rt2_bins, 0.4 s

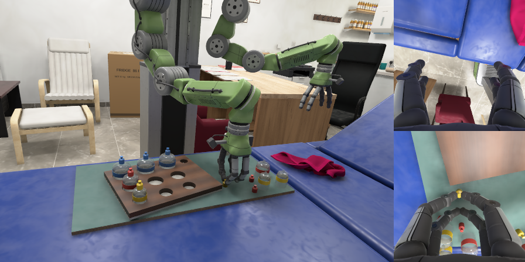R 518 -110 742, 0 0 -100, -99 16 0, 4, tips 19 -10 146, 18 10 146, -18 7 146, -18 -5 146. L 376 469 886, 0 0 -100, 0 -100 0, 126, tips 18 74 147, 18 -74 147, -18 -74 147, -18 74 147. Base. Camera 1024 -590 1134, -78 53 -34, 53 84 7

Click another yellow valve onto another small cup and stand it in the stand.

0 143 152 168 128 128 108 255 128 131 126 128 124 126 128 123 125 128 133 125 128 128 128 128 128 128 0 128 128 128 128 128 128 128 128 128 128 128 128 128 128 128
